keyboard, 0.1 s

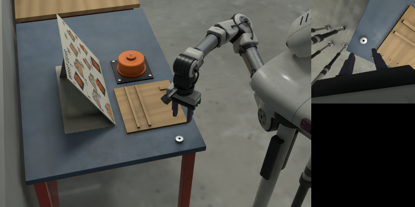R 111 1077 1092, 1 100 1, -84 1 55, 46. Base. Camera 1208, 1 68 73, 100 -2 0

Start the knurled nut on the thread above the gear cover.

> f8
